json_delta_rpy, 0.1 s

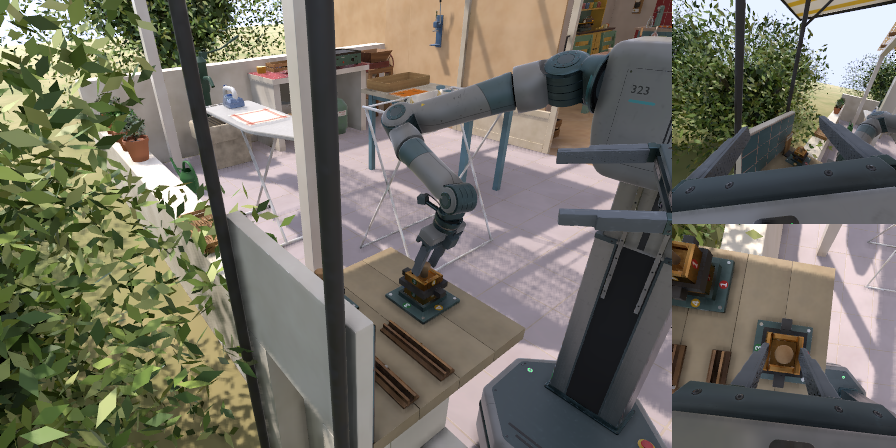R 411 -360 900, -1 -33 -94, -100 2 0, 56. L 566 20 1322, 50 -86 -12, -81 -51 30, 128. Camera 1176 265 1583, -52 -70 -49, -79 61 -4

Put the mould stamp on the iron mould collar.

{"right": {"position": {"x": 0.1, "y": 0.4, "z": 7.2}}}
